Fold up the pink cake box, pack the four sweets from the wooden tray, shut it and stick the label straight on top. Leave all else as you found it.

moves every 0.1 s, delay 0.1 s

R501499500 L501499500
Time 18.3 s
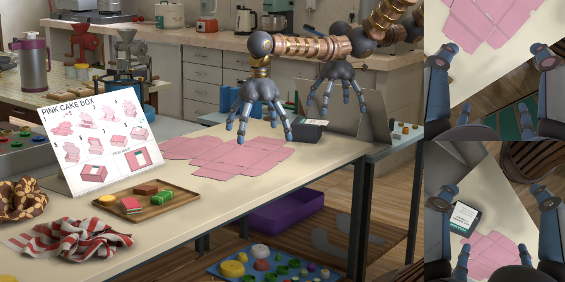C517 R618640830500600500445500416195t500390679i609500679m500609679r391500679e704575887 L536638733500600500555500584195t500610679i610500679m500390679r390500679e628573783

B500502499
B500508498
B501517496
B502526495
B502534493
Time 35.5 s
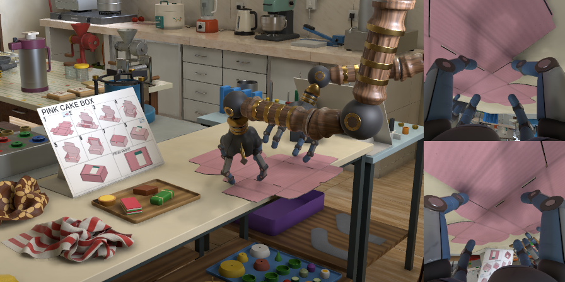C517 R566669784459589480448459425155t500413679i588500679m500588679r412500679e696585782 L526672737512589545435541436109t500563679i565500679m500435679r435500679e597602638

R501499499
L501500499t500504501
Le501500503
Lt500504500
Rt500498500
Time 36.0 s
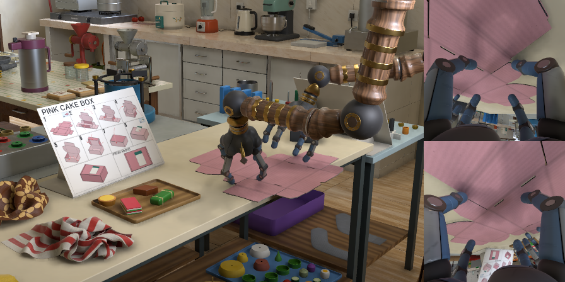C517 R566669784459589480448459425157t500411678i588500679m500588679r412500679e696585782 L526672737512589544435541436109t500564679i565500679m500435679r435500679e597603639

hold
Rt500499501
Le500500504
L500500499
Rt500499500
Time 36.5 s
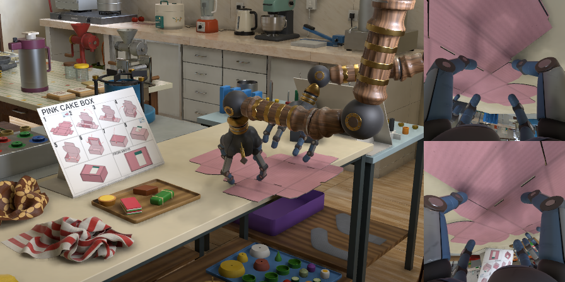C517 R566668784459589480448459425157t500411679i588500679m500588679r412500679e696585783 L526672737512589544435541436110t500565679i565500679m500435679r435500679e598603640

Rt500500499
hold
Lt500502501
Le501499504
Rt500501500
Lt500501500
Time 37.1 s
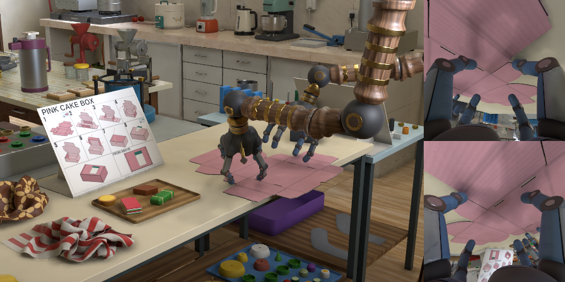C517 R566669784459589480448459425157t500411678i588500679m500588679r412500679e696585782 L526671737512589544435541436111t500565679i565500679m500435679r435500679e598603640

Rt500501501 Lt500501500
hold
hold
Rt500501500 Le501500504
hold
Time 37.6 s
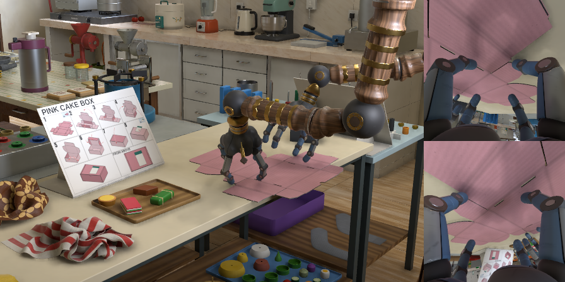C517 R566668784459589480448459425156t500412679i588500679m500588679r412500679e696585782 L526671737512589544435541436110t500565679i565500679m500435679r435500679e598602641

Lt500501500
R500500499t500501500
hold
hold
R499501502500498501500 L500501497501499499500
R497503505500497501500 L500501495501497499500
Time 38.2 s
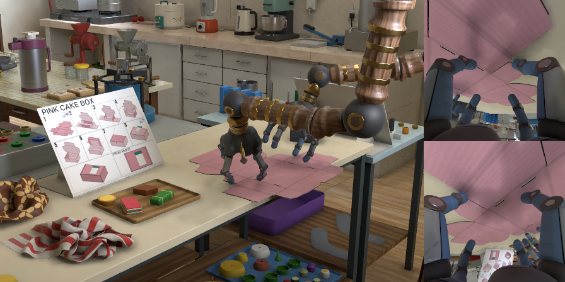C517 R566669784459589480448459425156t500412679i588500679m500588679r412500679e696585782 L526672737512589544435541436110t500565679i565500679m500435679r435500679e599603641

R497503503499497500500 L501501495t500501500
R499502497 L503501497t500501500
R507502492499500501500t500497500 L509501495500500500500
R516502487499501502500 L516501491500501500500
R523502484499502501500t500497500 L520500488500502499500
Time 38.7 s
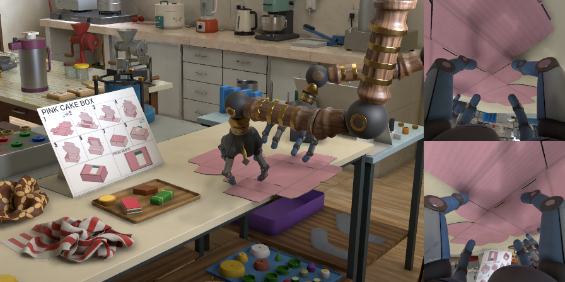C517 R566669784460589480450460423154t500414679i588500679m500588679r412500679e695584784 L527672736511589545437541434109t500564678i565500679m500435679r435500679e601603640

R525502483498503501500t500496500 L521500488500502499500t500502501
R517501488t500496500 L514500492e505501490
R507501495 L506500496
R499490503t500496500 L499487500501501500500t500502500
R496476507499501499500 L496471501501500501500
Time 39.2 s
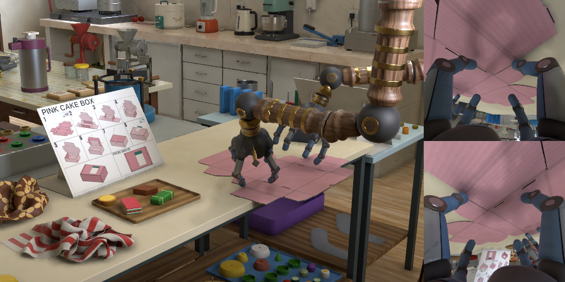C517 R575669778458589481449459424155t500413679i588500679m500588679r412500679e705587778 L535672731512589544435541436110t500565679i565500679m500435679r435500679e606604634

R496477507499506496500t500499500 L510472495500498506500t500500499
R498491504500512493500t500502500 L531484487500497512500t500499500
R498499502500515491500 L543492482501496516500
R499503502501517490500t500502500 L547494481502496517500
R498506503501518489500 L548495481503496518500
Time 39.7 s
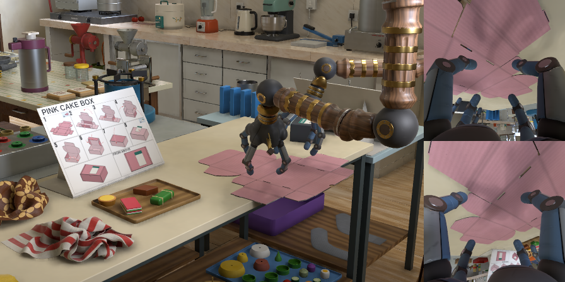C517 R573662782466593487431466436157t500411679i588500679m500588679r412500679e699588778 L546661727492589545431528433110t500565679i565500679m500435679r435500679e621601612

R496508503501519488500 L549496482502495518500
R496508504501521487500 L551498483502495517500
R497509504501523486500 L548499486502496515500e534481466
R497508505501523486500 L543501490501496511500e531484479
R497510504502520488500 L540503493501496509500
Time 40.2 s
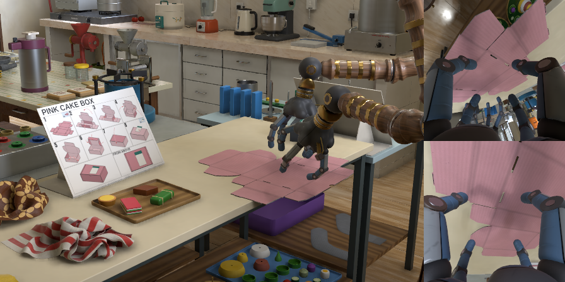C517 R572667785484599496407484466156t500412679i588500679m500588679r412500679e686589776 L569659719464582545431510428110t500565679i565500679m500435679r435500679e636593592

R498513504502517490500 L538504493501497508500
R499516502501512493500 L533508494501497507500
R500517501 L527515495502497507500e512494496
R500517500 L517526497503498507500e506498499
R500515499 L506537500504500507500e500502505
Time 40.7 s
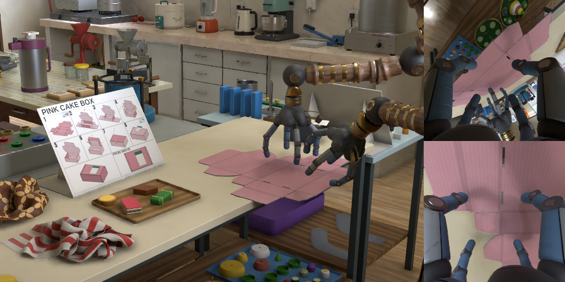C517 R571676787500600500400500492156t500412679i588500679m500588679r412500679e673587776 L588664715448573544436501423110t500565679i565500679m500435679r435500679e649587587

R500510499 L500531500504501505500e494504505
L500514499e494503501
L499503499
hold
hold
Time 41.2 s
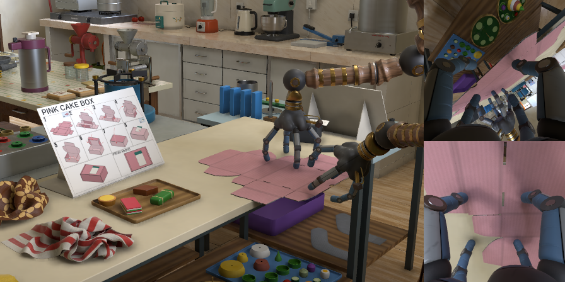C517 R571678787499600499400499492155t500412679i588499679m500587679r412500679e673587775 L588674716444568547435500424110t500565679i565500679m500435679r435500679e647588588

hold
Rm500502500
hold
Ri499501500
hold
Rm499502501
Ri499502501m499503501
hold
Rt500501501 L500500500
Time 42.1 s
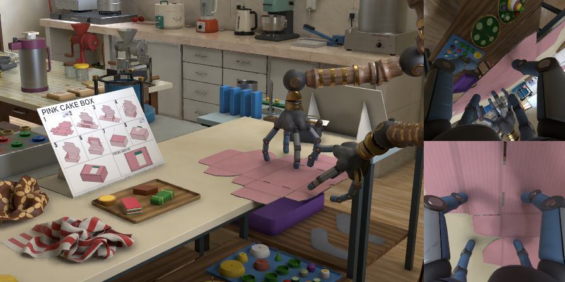C517 R571678787499600499400499492155t500412679i588500679m500587679r412500679e673587775 L588674716444568547435500424110t500565679i565500679m500435679r435500679e647588588

L500500501
hold
hold
L499500500
R501509498m499504500 L495500504500499500500
R501512498 L491499509
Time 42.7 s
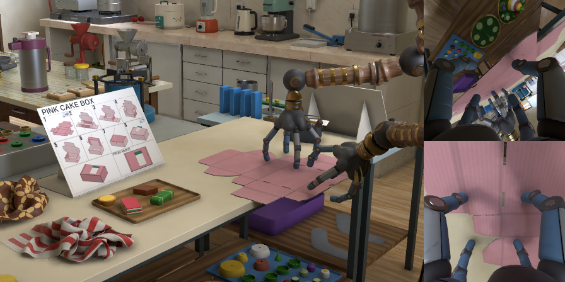C517 R571678787500600499400500492155t500412679i588500679m500587679r412500679e673587775 L588674716444568547435500424110t500565679i565500679m500435679r435500679e647588588

Rt500501500i499502500 L488499512
L488501512499500499500
R501512499i499501500 L488501512499499499500
Rt500500499 L489498511499499499500
Rt500501500m500504501 L492487508499500498500
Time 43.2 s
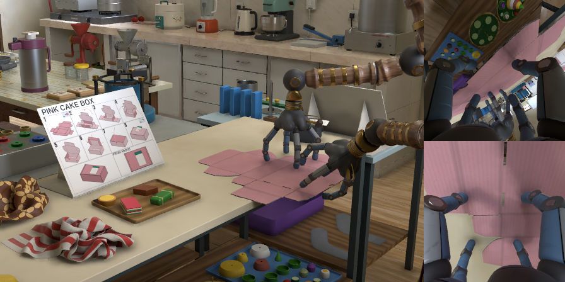C517 R571678787500600499400500491155t500412679i588500679m500587679r412500679e673587775 L582675722444569546437500423110t500565679i565500679m500435679r435500679e643592594

Rt500500501 L495478504498500497500
Rt500500501 L492473506497500496500
R501512498i498501501 L487471510496500495500i498500500
L481473515495500495500
L476477520495500495500i490500499
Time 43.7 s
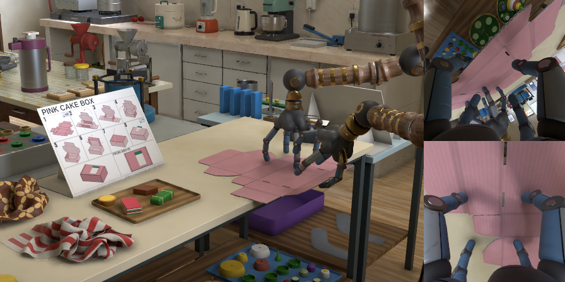C517 R571678787500600499400500492155t500412678i588500678m500587679r412500679e672587776 L578664726448574543437500423110t500565679i573500679m500435679r435500679e639594597

Rt500500501 L473483523497500495500i486500499
L472490524497500496500i484499499
L473498522498500497500i483498499
Rm502504500 L477503518499500498500i482498498
L486503510499499499500i483498498
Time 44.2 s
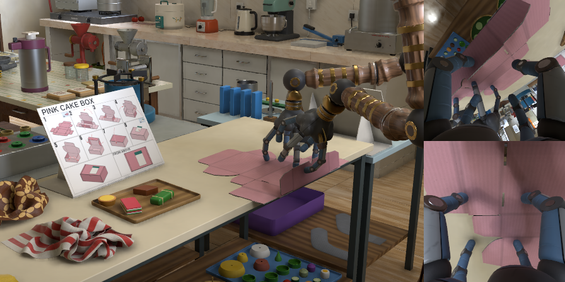C517 R571678787499600499400499492155t500413679i587501679m499588679r412500679e673587775 L565658736455581537436500423110t500565679i571501679m500435679r435500679e629600612

Rm502505500 L495502502499499499500i485499498
Ri499499500 L507503493493500492500
L517507486486500483500
Rm502504500 L519516484483500479500i499500501
Rm503505500 L516525486483500479500i503500501
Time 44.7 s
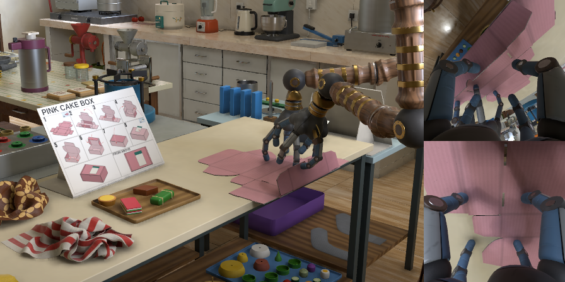C517 R571678787500600499400500493155t500413679i588501679m499588679r412500679e672587775 L566660735467591527436500423110t500565679i554499677m500435679r435500679e624602619

L510531491484500481500i505500501
R501509498 L504533496486499483500i507500501
R501490500500498500500t500499501 L501528498490499488500i507501501
R500471503498499501500i499499501e505495509 L500519499495500494500i506501501
R496465510492504504500t500500499m500499500 L500509498
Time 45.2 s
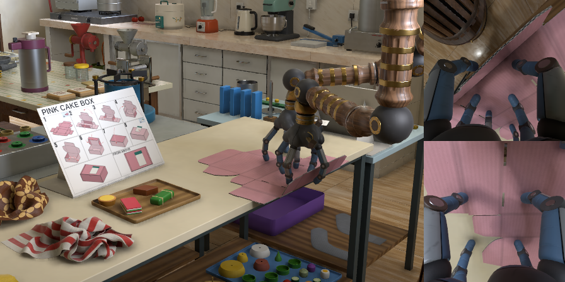C517 R571676787500600499400500492159t500412679i587500679m501591679r412500679e673588775 L572676731498600502437500423110t500565679i561500679m500435679r435500679e613604633

R495473514485509507500i501500500m498496500 L502503497i502500500
R494482518481512508500 L503504496502500503500
R492486521479513509500 L503505497505500506500
R492487521479513509500 L503506496506500508500
R492487520479514509500 L503506497506500508500m501500501
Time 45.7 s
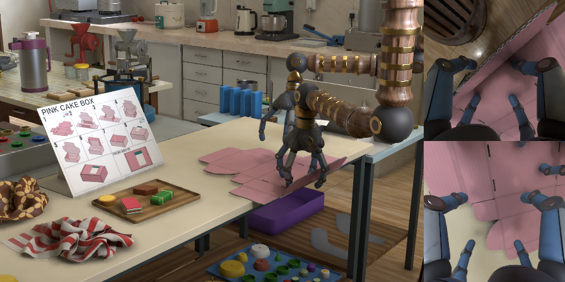C517 R567663795485595473401488511157t500412678i588500679m500589679r412500679e675585780 L572678731495600504437500423110t500565679i565500679m499435678r435500679e615603631

R492487520479514510500 L502506496506500508500r500500501
R492487520479513510500 L502506496505500507500
R492487519480513509500 L501505497503500505500r500499501
R492489518480514509500
R492493516481513509500 Lm502499501
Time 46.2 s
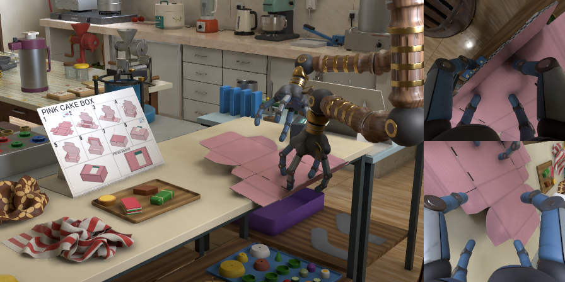C517 R562655806460573445411483542157t500412678i588500679m500588679r412500679e672581784 L573679730483597515436501423110t500565679i565500679m499436679r435501679e622602622

R492497512485511507500
R492509501491506504500
R492519492 Lr500499500
R495514492
hold
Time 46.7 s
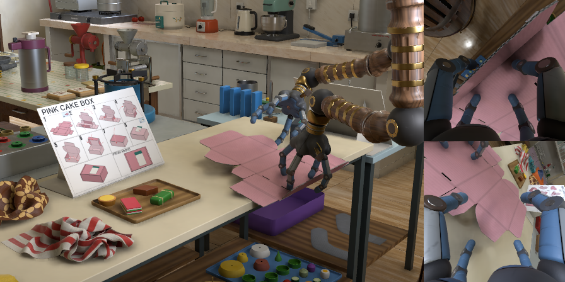C517 R556657809444554437420486559157t500412678i588500679m500588679r412500679e664578786 L573679730483597515437501423109t500565679i565500679m500436679r436501679e622602622

Lt500499500r500499500
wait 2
Lm501498501r500498500
hold
Lr499498500
Lt500500499
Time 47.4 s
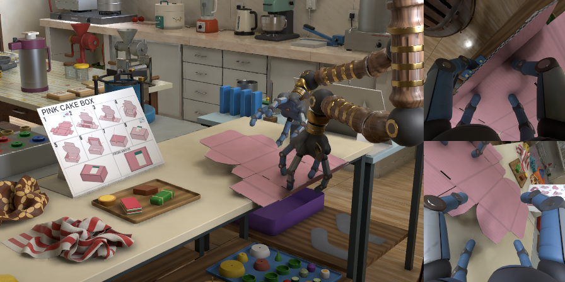C517 R556658809444554437420486559157t500412678i588500679m500588679r412500679e664578786 L573679730483597516437501423109t500564679i565500679m500436679r436500679e622602622

hold
R499499498 Lt500501500
R493499491500501500500
R486499483
R483500479e496503495
R484499479e497503495
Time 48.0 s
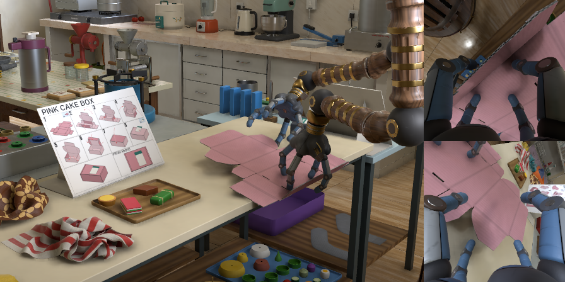C517 R552658804444554438421486560157t500412678i588500679m500588679r412500679e664579784 L573679730483597516437501423110t500565679i565500679m500436679r435500679e622602622

R489496481502499502500e501506492
R496493481504496505500e508508489 L500503498498500500500m502497501
R507488483507493509500e517512489 L500503499495500496500r499499500
R517485483510489511500 L499503500492500493500
R522486482512487513500 L498503500490500491500
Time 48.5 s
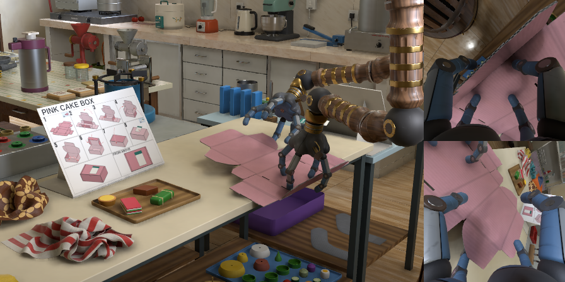C517 R552654794444555438418471548157t500412678i588500679m500588679r412500679e671586777 L573679730488599511437501423110t500565679i565500679m500436679r435500678e619603626

R523490480513486514500 L499504500490500490500m502497500
R525495478514485515500 L499505500490500490500
R526499477515484516500r503500500 L499505499490500490500m501497500r499500502
R527500476515484516500 L500506498492501492500
R528501475515484516500r508499501
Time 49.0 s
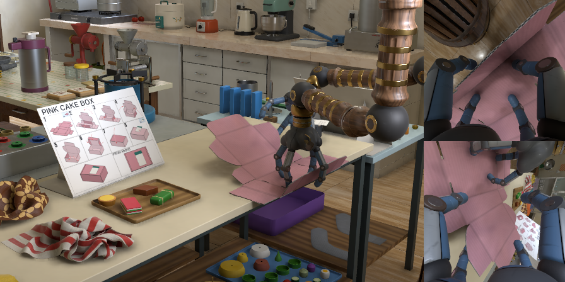C517 R564651784445556439422440516157t500412678i588500679m500588679r406500678e682594765 L572678731502600499437500422110t500565679i565500679m501436679r436500677e612603635

R528504475516484515500r509499501
R528506477517483514500r511500501 Lm499500500r497499503
R528508479519483512500r511500502 Lr497499503
R528509481518484511500r511501502 Lr497499503
R528509482514486508500r511501502 Lm499501500r496499503
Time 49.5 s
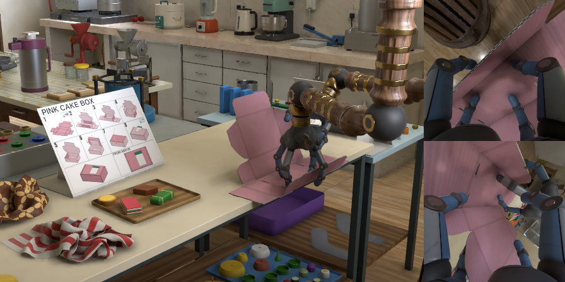C517 R581655773446562443446423467156t500412678i588500679m500588679r410499678e687603734 L572677731502600498436500423112t500565679i565500679m501434679r437500678e611603636

R529510484511489504500
R529510485509490502500r509500501 L502508496497500497500
R526510487509491502500e487499467 Lm500501500r495499503
R517513490513491506500
R507514494515492509500r505498500 Lr495500503
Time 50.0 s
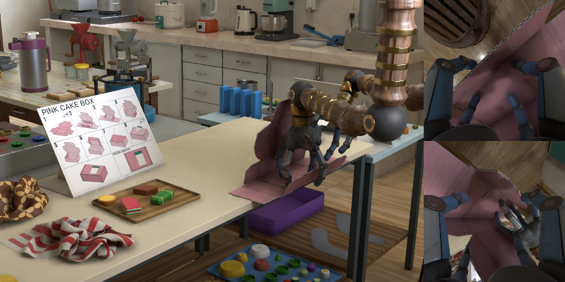C517 R594660767448568449462428442157t500412678i588500679m500588679r415501679e680603711 L572677731502600499436500423111t500565679i565500679m500435679r436499678e611604636

R498510499510495504500r504498500
R492505504503498499500r504500500 Lr494500503
R487503508500500497500i495496501r503500501
R486503509499501497500i491495502r502500501
R489506507499501498500i487494502r501500501
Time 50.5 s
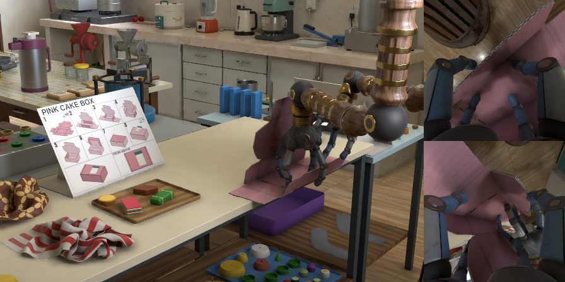C517 R592662769450571451465432436156t500412678i598506677m500588679r415499679e681603713 L572677731501600499436500423111t500565679i565500679m500435679r436500679e611603636

R492510505500502498500i484493503r501501500 Lr494500502
R494514503500503498500i482492503r501501500
R496514500499503498500i488493502r501500500 Lr493500502
R497512497498502499500t500492501i491495501r501499500
Rt500488501i494496501
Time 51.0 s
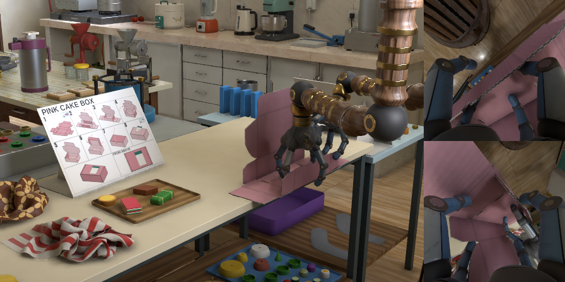C517 R589665772454575453458434438146t500422678i584498679m500588679r413501679e684603723 L572677731501600499436500423111t500565679i565500679m500435679r436500679e611603636

Rt500485501
Rt500482500i497499500r502499500 Lr493500502
Rt500480500i498500500r502499500
Rt500478499i499501500
Rt500476499i500502500
Rt500474498i500502500 Lr493500502
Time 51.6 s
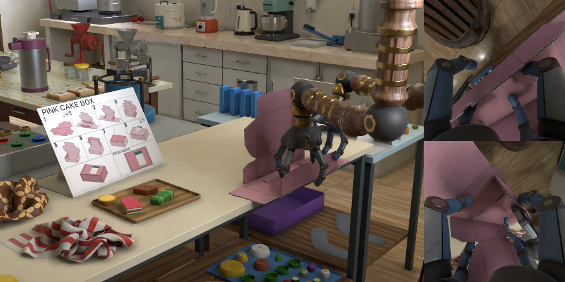C517 R589665772454576454457436437146t500423679i584497679m500588679r412500679e684603722 L572677731501600499436500423111t500565679i565500679m500435679r435500679e611604636

Rt500472497i500503500
Rt500471497i500503500
Rt500469496i500503500
Rt500467496i500502500r502501500
Rt500466495i500502500r502502500
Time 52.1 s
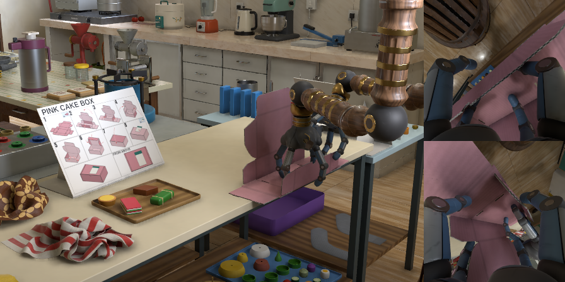C517 R589665772454576454457436437148t500421679i587499679m500588679r412498679e684603722 L572677731501600499436500423111t500565679i565500679m500435679r435500679e611603636

Rt500465494
Rt500464493
Rt500463493r503503501
Rt500462492
Rt500461492
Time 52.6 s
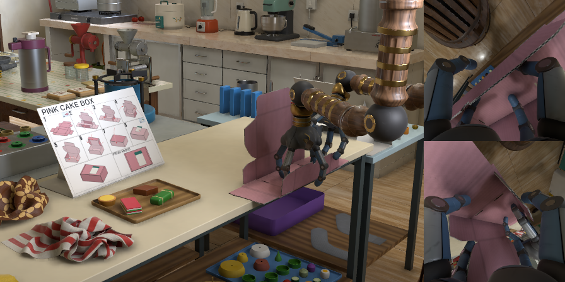C517 R589665771454576454457436437150t500419679i588500679m500588679r412500679e684603721 L572677731501600499436500423111t500565679i565500679m500435679r435500679e611603636

Rt500463492r502501500
Rt500488499i494500500m500494500r505500500 Li499500500r495501502
Rt500494500m500494501 L497497497498500498500t500495500i495500500m500505500r504501501
Rt500495501i495500501 L491480495501501500500r505501500
Rt500493501m500499501r503499501 L479473486506501498500t500495500i495500500m500505500r506500499
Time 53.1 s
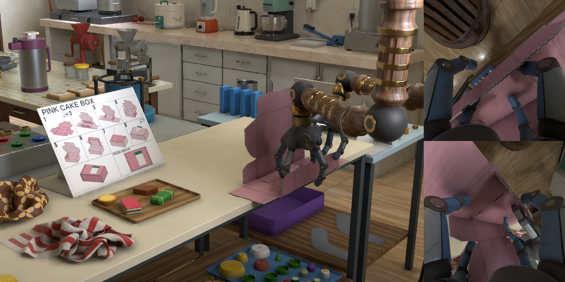C517 R589665772454576454457436437144t500421679i587501679m500584679r413501679e684603721 L572677730502600498436500423109t500564679i564500679m500436679r434500680e611604636

Rt500490501i498499501m500501500 L469480469510500492500t500495500i495500500m500505500r506500499
Rt500488500i499499500r501499500 L462488457514500488500t500495500i495500500m500505500r505500500
Rm500502500 L458491453516500486500t500495499i492500498m500508498r508500498
Rt500488500r501500500 L457493454515500486500t500499500i498500500m500502500r502500500
Rt500488500i499499500m500502499 L457495457514500487500r501500500
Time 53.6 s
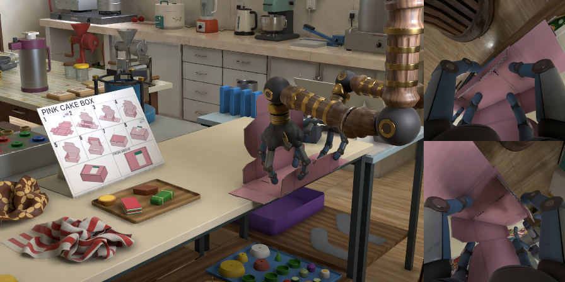C517 R589665772454576454456436437141t500424679i588501679m500584679r412500679e684603722 L555666715517597520437526426092t500556679i555500679m500444679r444500679e617603627

L454499473512500490500r499500501
Rr501500500 L449504494508500493500
Rt500488500i499500500m500501500 L452506514504500497500
L462506528501501500500
L481505532500501501500
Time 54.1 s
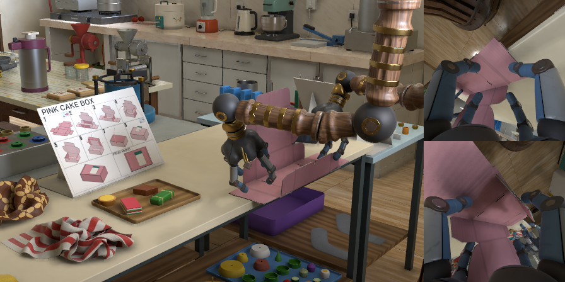C517 R589665772454576454456436437143t500424679i588500679m500586679r411500679e684603722 L530666706533586539444551435092t500556679i555500679m500444679r444500679e601603636

L503503529
L519501523
L524500517
L523501507500498499500
L521500497499495497500
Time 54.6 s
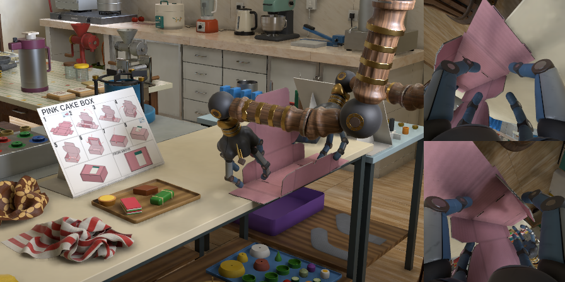C517 R589666772455576454456436437143t500423679i589500679m500587679r411499679e684603721 L531668720532587538443550435092t500556679i555500679m500444679r444500679e597602640

L520498491499492495500
L522496491500490492500
L524495496500486488500
L525493502498483484500
L526492510497481482500
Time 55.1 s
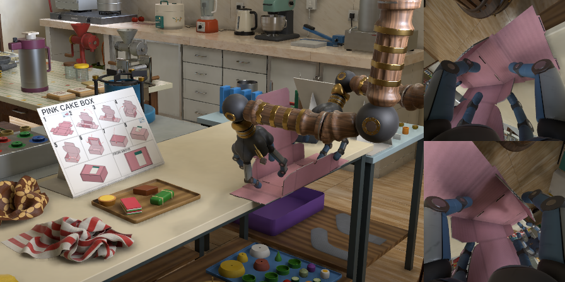C517 R589666772455576454457436437143t500423679i589500678m500587679r411500679e684603722 L543666718536583543462555426092t500556679i555500679m500444679r443501679e606604634

L527492517497480481500r502498500
L524492523497481482500
L520493529497484483500
L505495511498488488500r503498499
L483497480498493495500r503498499
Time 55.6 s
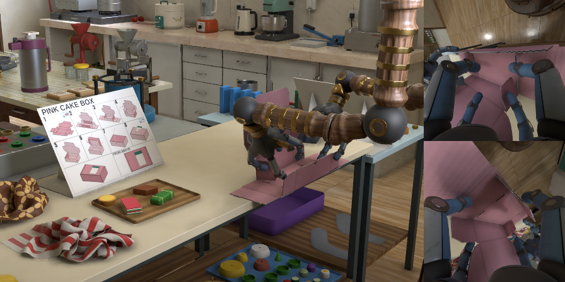C517 R589666772455576454457436437143t500424679i589500678m500587679r411500679e684603722 L556662728545572553510554417092t500556679i555500679m500444679r443501679e610604632

L472498457498495499500
L473499449497494500500r499500500
L486502451496492500500
L502503456494490499500
L514503473494491499500
